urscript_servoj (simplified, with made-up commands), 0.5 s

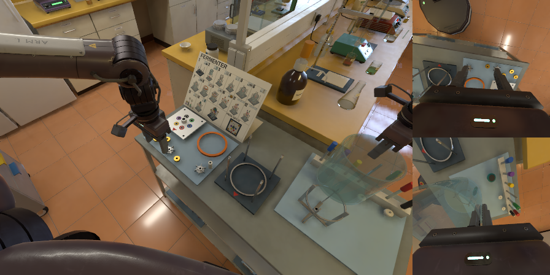R joints 122 47 -126 86 -79 21 75, 538 -326 327, 1 0 -100, 77 -64 1, 4. L joints 127 56 -133 117 -71 13 124, 429 276 273, 0 0 -100, 36 93 0, 61. Torso joints 824. Base. Camera 130 21 749, 60 19 -78, 29 -96 0
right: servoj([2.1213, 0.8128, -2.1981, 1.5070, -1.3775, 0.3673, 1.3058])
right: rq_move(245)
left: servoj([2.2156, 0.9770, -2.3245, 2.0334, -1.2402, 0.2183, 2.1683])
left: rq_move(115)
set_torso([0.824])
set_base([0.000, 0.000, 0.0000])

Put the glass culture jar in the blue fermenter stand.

right: servoj([2.1803, 0.4419, -2.1974, 1.4273, -1.3141, 0.5826, 1.5743])
right: rq_move(255)
left: servoj([2.2167, 0.9799, -2.3251, 2.0359, -1.2401, 0.2168, 2.1681])
set_base([0.000, 0.000, 0.0001])
